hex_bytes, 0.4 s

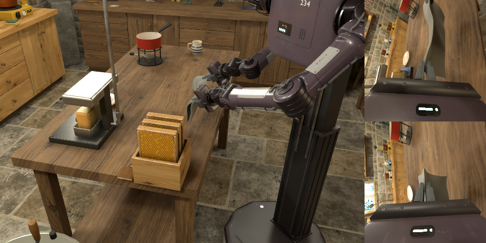R 115 689 1510, -58 53 62, 58 80 -15, 5. L 57 689 1287, -45 47 76, 58 80 -15, 5. Camera 1681, 0 53 85, 100 0 0

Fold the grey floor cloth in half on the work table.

800800800800800800FFF800800800800800800F9E
